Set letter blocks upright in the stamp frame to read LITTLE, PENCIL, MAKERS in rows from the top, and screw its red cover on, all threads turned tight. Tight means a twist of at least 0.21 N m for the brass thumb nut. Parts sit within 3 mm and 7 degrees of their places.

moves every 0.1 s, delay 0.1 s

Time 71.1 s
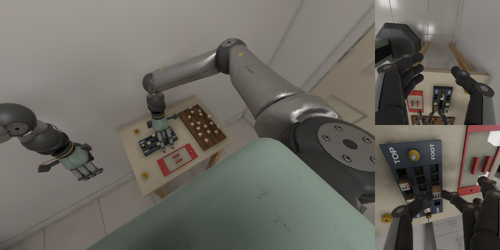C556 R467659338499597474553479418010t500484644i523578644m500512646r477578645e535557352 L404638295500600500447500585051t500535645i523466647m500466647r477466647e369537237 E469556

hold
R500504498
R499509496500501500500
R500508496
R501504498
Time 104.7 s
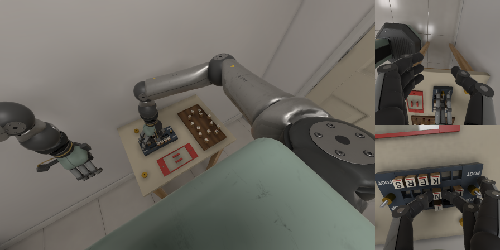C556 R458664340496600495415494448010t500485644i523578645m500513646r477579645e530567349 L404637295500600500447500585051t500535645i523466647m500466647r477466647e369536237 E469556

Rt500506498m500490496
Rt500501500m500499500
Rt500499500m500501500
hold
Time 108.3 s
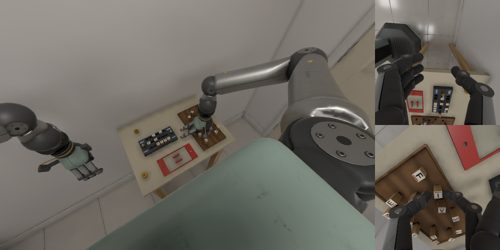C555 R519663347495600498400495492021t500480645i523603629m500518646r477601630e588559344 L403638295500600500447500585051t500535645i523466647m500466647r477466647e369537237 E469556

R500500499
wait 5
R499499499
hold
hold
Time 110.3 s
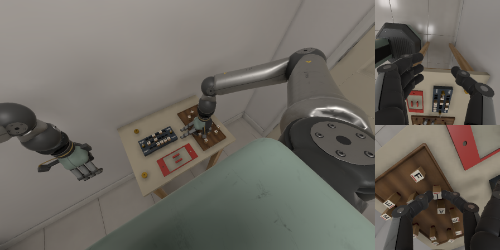C555 R518664348495600498400495492011t500484644i523600631m500513646r477597634e587560344 L403638295500600500447500585051t500535645i523466647m500466647r477466647e369537237 E469556

R500481499i500494505r500497502
R500474500i500493505r500499501
R495474499501499501500r500499501
R484480498501496502500r500498501
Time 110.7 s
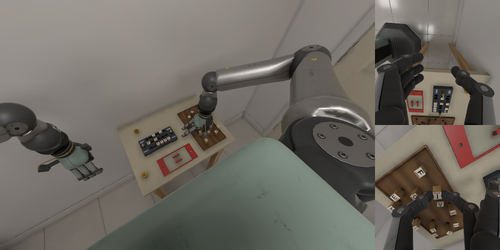C556 R518657348495600498400495492011t500485644i523592638m500513646r477590639e589557343 L403638295500600500447500585051t500535645i523466647m500466647r477466647e369537237 E469556

R468487498501491503500i500496502
R452494497502487505500
R442498496503485507500i500496502r500503498
R441500495503484507500i500495503e458502514
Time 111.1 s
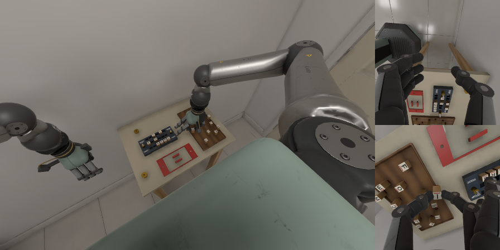C555 R505651347490599499403490480011t500485644i523587641m500513646r477584643e581556347 L403638295500600500447500585051t500535645i523466647m500466647r477466647e369537237 E469556

R441499495504484507500
R441499495505484508500i500496502
R450503496504487507500
R466511497503491505500
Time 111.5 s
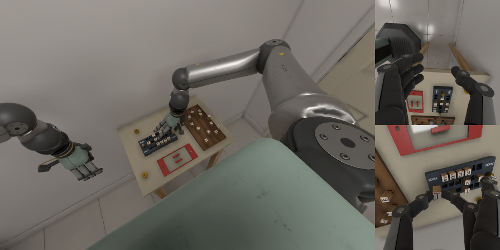C556 R479651345479598501412482456011t500485644i523582644m500513646r477586642e563558352 L404638295500600500447500585051t500535645i523466647m500466647r477466647e369537237 E469556

R482516498502495503500t500512495i500498501
R495515499501498501500
R500512499
R501507500
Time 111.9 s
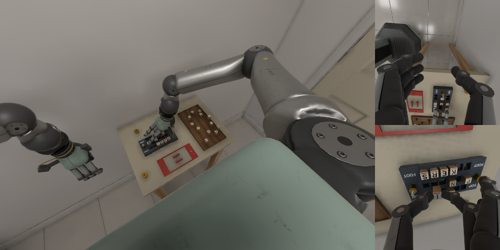C556 R469657345475597501417479447010t500485644i523580645m500513646r477586642e556563352 L404638295500600500447500585051t500535645i523466647m500466647r477466647e369537237 E469556

R501504499
hold
hold
hold
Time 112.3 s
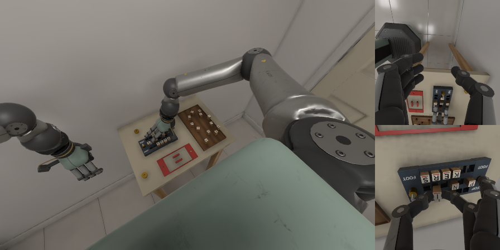C555 R469660345475597502417479447010t500485644i523579645m500513646r477586642e555564352 L404638295500600500447500585051t500535645i523466647m500466647r477466647e369537237 E469556

R500503500
R498507500500499499500
R498507500
R499504500
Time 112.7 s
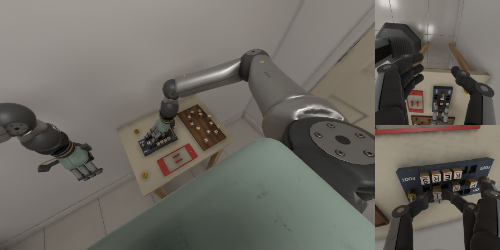C555 R468661345475597501418480447010t500485644i523579645m500513646r477586642e554565352 L404638295500600500447500585051t500535645i523466647m500466647r477466647e369537237 E469556

R502501499
R504500498
hold
R502500499500500499500
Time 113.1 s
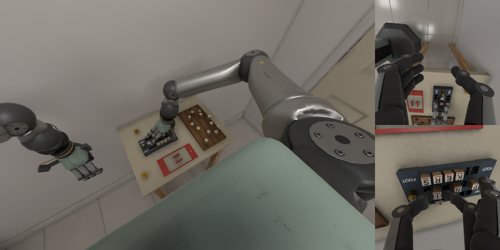C556 R469663345476597501418480447010t500485644i523579645m500513646r477586642e555566352 L404638295500600500447500585051t500535645i523466647m500466647r477466647e369537237 E469556

R498501499499500493500
R496501499497500487500
R495500500497500486500e457492500
R495500500498500488500
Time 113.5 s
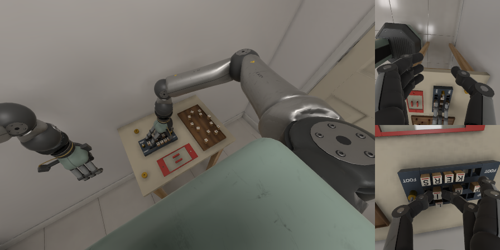C555 R468663345488599499416489447010t500485644i523579645m500513646r477586642e547565352 L404638295500600500447500585051t500535645i523466647m500466647r477466647e369537237 E469556

R498501499499500493500
R500501498499500497500
R501503499
R500504500499500500500
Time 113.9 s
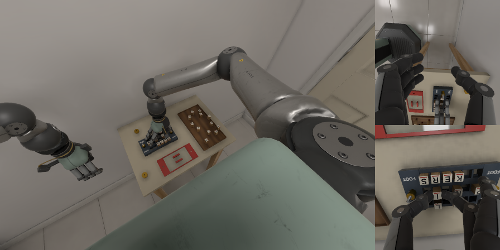C555 R467664345497600497415496447010t500485644i523579645m500513646r477586642e536563352 L404638295500600500447500585051t500535645i523466647m500466647r477466647e369537237 E469556

R500503500
hold
hold
hold
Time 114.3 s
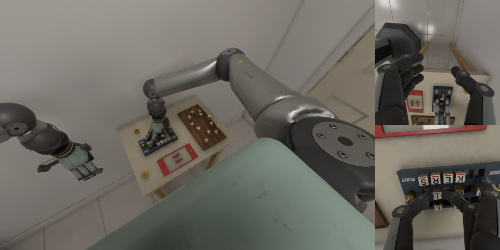C556 R467665345497600496415496447010t500485644i523579645m500513646r477587642e536564351 L404638295500600500447500585051t500535645i523466647m500466647r477466647e369537237 E469556

Rt500506498m500491497r500501499
Rt500499500m500499500r500501500
Rm500501500
Rr500501499
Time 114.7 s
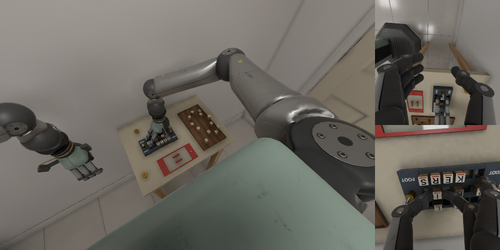C556 R467665345497600496415496447012t500484644i523579645m500514646r477585642e536564351 L404638295500600500447500585051t500535645i523466647m500466647r477466647e369537237 E469556

Rt500499500
Ri500502499m500501500r500502499
Rt500498500m500503500
Rt500498500
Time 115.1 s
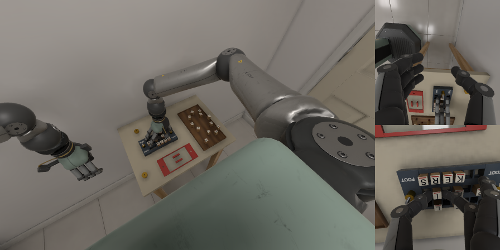C556 R467665345497600496415496447015t500482645i523580645m500515646r477588641e536564351 L404638295500600500447500585051t500535645i523466647m500466647r477466647e369537237 E469556

Ri500503498r500501499
Ri500512493r500507495
R501494500t500499500i500514492m500501500r500506496
R501485500i500513491r500511491
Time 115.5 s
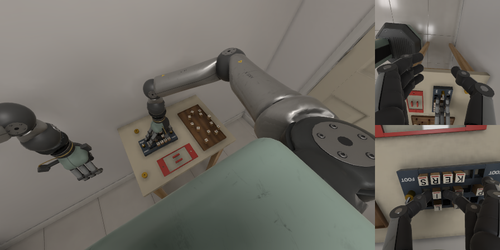C556 R467665345497600496415496447019t500481645i523588640m500518646r477590639e536564351 L404638295500600500447500585051t500535645i523466647m500466647r477466647e369537237 E469556

R506478501i500510492
R515477503500501500500i500508493r500507494
R530483508500502500500i500506495r500506495
R545492513500503500500
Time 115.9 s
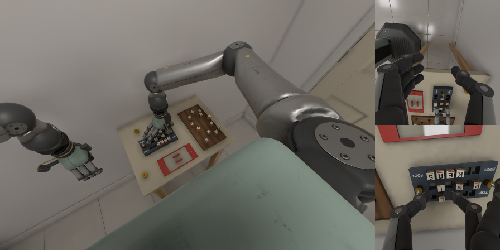C555 R471656347497600496415495448021t500480645i523600631m500518646r477599632e540560353 L404638295500600500447500585051t500535645i523466647m500466647r477466647e369537237 E469556

R554498516500504500500
R556500517500504500500e552495496
R555500516500503500500e550493493
R554499515500503500500e548493490
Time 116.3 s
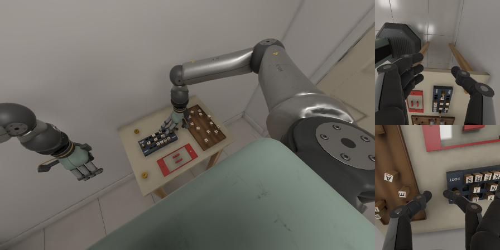C556 R494656354496600496412495453021t500480645i523602629m500518646r477602629e561558352 L404638295500600500447500585051t500535645i523466647m500466647r477466647e369537237 E469556

R555499515500504500500
R556499516500504500500
R557500516500503500500
R555499516500503500500
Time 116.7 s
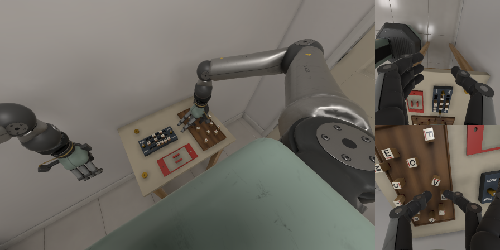C556 R518656361495600496410494458021t500480645i523602629m500518646r477602629e583555346 L404638295500600500447500585051t500535645i523466647m500466647r477466647e369537237 E469556

R547502513500503500500
R532507508
R517509504500501499500
R506507501
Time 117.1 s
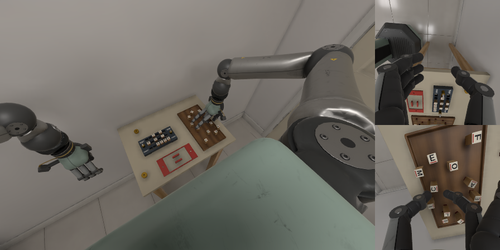C555 R535658366495600496408494461021t500480645i523602629m500518646r477602629e597555339 L403638295500600500447500585051t500535645i523466647m500466647r477466647e368537237 E469556

R500504499
hold
hold
R500498499
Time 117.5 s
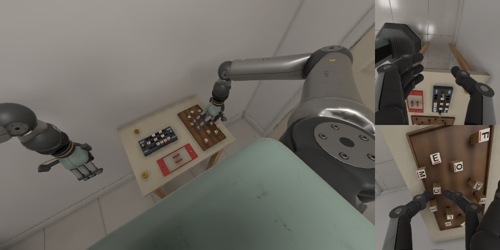C556 R536660366495600496408494461021t500480645i523602629m500518646r477602629e598556338 L403638295500600500447500585051t500535645i523466647m500466647r477466647e369537237 E469556

hold
hold
R500506499
R499512499
R499511499
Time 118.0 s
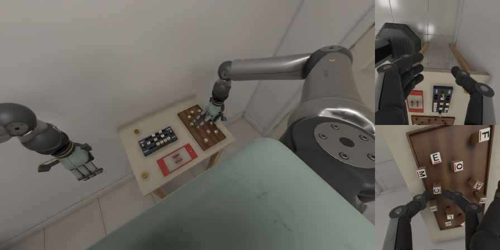C555 R536660367495600496408494461021t500480645i523602629m500518646r477602629e597556339 L403638295500600500447500585051t500535645i523466647m500466647r477466647e369537237 E469556

R500507499
hold
R500500499
hold
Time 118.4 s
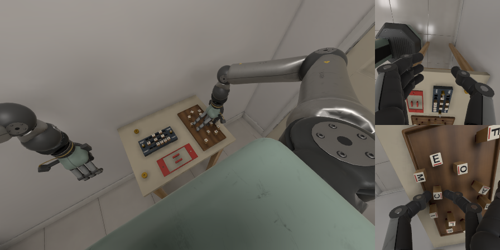C556 R536664367496600496408494461021t500480645i523602629m500518646r477602629e596557339 L403638295500600500447500585051t500535645i523466647m500466647r477466647e369537237 E469556

hold
Rt500503500m500497500
Rt500505500m500495500
hold
Rt500505500m500495500
Rt500501499m500497499
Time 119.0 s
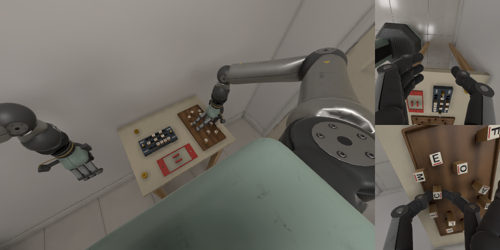C556 R536664367495600496408494461015t500483645i523602629m500515647r477602629e596557339 L403638295500600500447500585051t500535645i523466647m500466647r477466647e369537237 E469556

Rt500506498i500497503m500490496r500497503
Rt500510495i500494505m500483492r500494505
Rt500512495i500494505m500482492
R500495499t500512495i500494505m500482492r500494505
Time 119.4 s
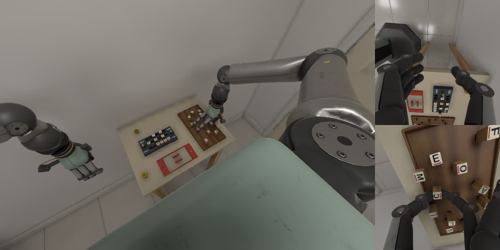C556 R536664367495600496408494461011t500484645i523600631m500513646r477600632e596557339 L403638295500600500447500585051t500535645i523466647m500466647r477466647e369537237 E469556

R500488499i500494505r500494505
R500481499i500493505r500493505e503490499
R500474498
R494474497500496500500
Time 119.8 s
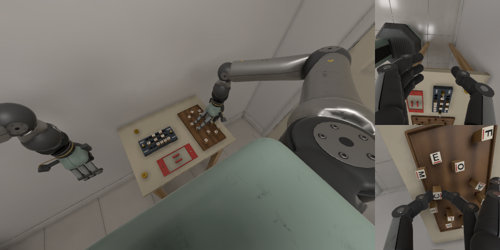C556 R536660367495600497408494461011t500485644i523593637m500513646r477592638e597555339 L403638295500600500447500585051t500535645i523466647m500466647r477466647e369537237 E469556

R484479494499490500500i500495503r500496503
R469487490498480500500i500495503r500495503
R453494486497469501500
R443499483497462502500i500496502r500499500
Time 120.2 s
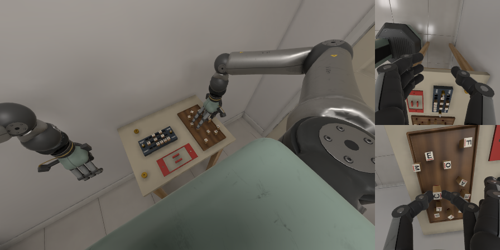C555 R529651365495600494415493447011t500485644i523587641m500513646r477587641e594553341 L403638295500600500447500585051t500535645i523466647m500466647r477466647e368537238 E469556

R441500482496461503500r500499500e445500524
R441499481496461504500i500497501r500498501e444499520
R442499481496461505500i500497501r500496502e444499515
R443499481496461505500i500497501r500496502
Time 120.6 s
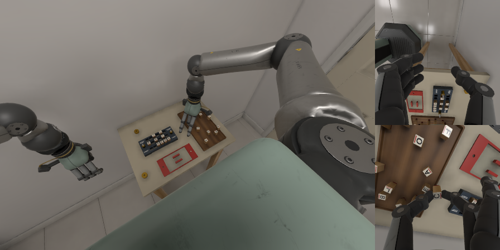C556 R504651357497599486459486410011t500485644i523582643m500513646r477584642e572553350 L404638295500600500447500585051t500535645i523466647m500466647r477466647e369537237 E469556

R443499482497462506500i500496502
R443500482496462507500
R443500482496462508500i500498501r500498501
R451504485497467508500
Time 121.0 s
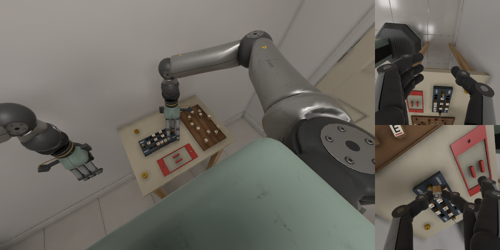C556 R479651350498598479517479404011t500485644i523578645m500513646r477581644e547553354 L404638295500600500447500585051t500535645i523466647m500466647r477466647e369537237 E469556

R467511489498478506500
R484515494499488503500
R495515497
R501512499
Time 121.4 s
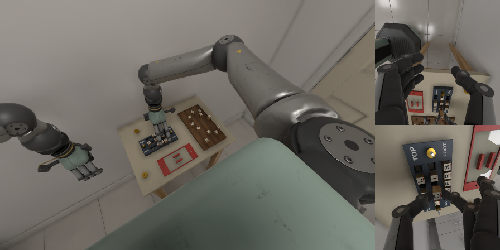C555 R463655345499597474551479417011t500485644i523577645m500513646r477579645e531555352 L404638295500600500447500585051t500535645i523466647m500466647r477466647e370537237 E469556

R501508500
R501504500
hold
R501499499
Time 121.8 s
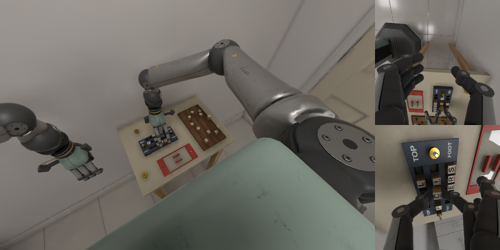C556 R463659345499597474552479417011t500485644i523577645m500513646r477579645e530558351 L404638295500600500447500585051t500535645i523466647m500466647r477466647e369537237 E469556

hold
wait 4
R502499499
hold
hold
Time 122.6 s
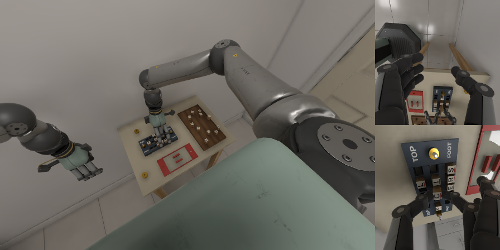C556 R463659345499597475552479417011t500485644i523577645m500513646r477579645e530558351 L404638295500600500447500585051t500535645i523466647m500466647r477466647e369537237 E469556

hold
hold
R500499500
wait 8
R500504497503498492500e472496493
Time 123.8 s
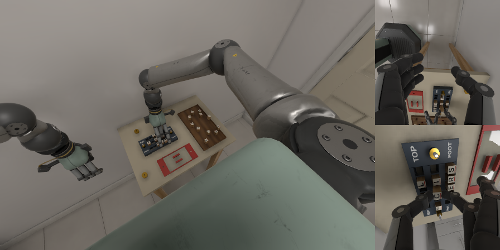C556 R463659345499597475552479417011t500485644i523577645m500513646r477579645e530558351 L404638295500600500447500585051t500535645i523466647m500466647r477466647e369537237 E469556

R499508496506497486500
R497506496505498489500
R499504498
R503502501
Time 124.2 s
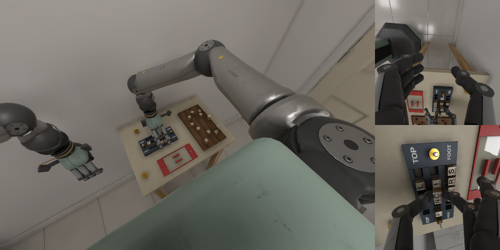C555 R463662344512597480551477417011t500485644i523577645m500513646r477579645e518557348 L404638295500600500447500585051t500535645i523466647m500466647r477466647e370537237 E469556

R504500502
R503500502
R501501501501499500500
R501502498507499498500
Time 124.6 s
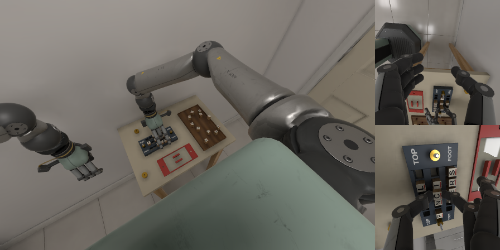C555 R463662345513597480551476417010t500485644i523577645m500513646r477579645e517557347 L404638295500600500447500585051t500535645i523466647m500466647r477466647e369537237 E469556

R501501495513500497500e490492496
R500500493514500498500e488487495
R500500494512500498500
R500501496507500499500
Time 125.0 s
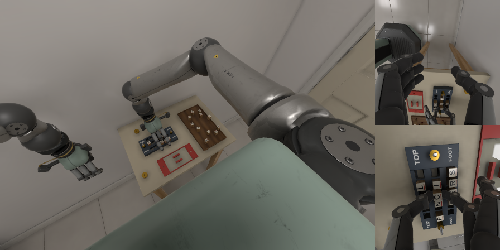C556 R463663344516599495551487415010t500485644i523577645m500513646r477579645e514554346 L404638295500600500447500585051t500535645i523466647m500466647r477466647e369537237 E469556

R500503498503500499500
hold
hold
hold
